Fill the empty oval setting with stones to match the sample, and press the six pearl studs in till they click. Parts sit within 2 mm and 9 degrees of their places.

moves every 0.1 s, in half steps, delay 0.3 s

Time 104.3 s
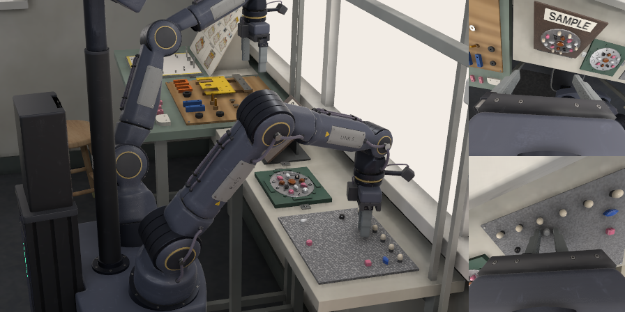C524 R574715617500600500499500400019e511629575 L511655747500600500537500407110e447626708

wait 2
R498478499
R496456502
R488452516 L497502498
R476464532
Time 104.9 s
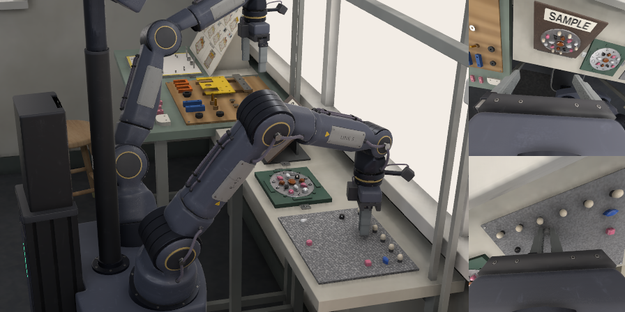C524 R574714617500600500499500400012e510629575 L511655747500600500537500407110e447626708

R462474554
R454484570
R445492586e510506537
R443500589
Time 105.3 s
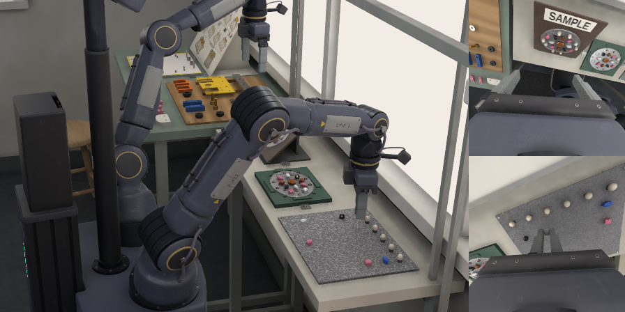C524 R571706621500600500499500400012e508627575 L511655747500600500537500407110e447626708

R440502593
R439500594
R440500593
R440502590
